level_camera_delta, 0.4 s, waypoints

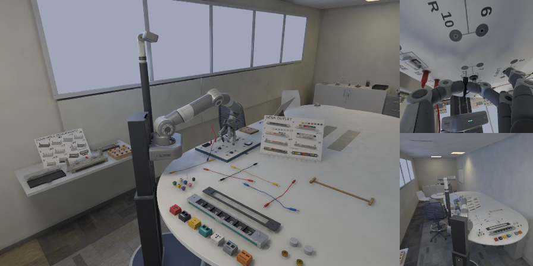R 172 724 1785, -42 79 -45, 56 -17 -81, 4, tips 0 -16 159, 30 94 177, 0 11 161, -30 93 177. Base. Camera 798, -1 35 94, 100 2 0

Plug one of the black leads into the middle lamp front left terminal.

R493418484500500500496t500509495i500500500m500486492r500501500 B500500500
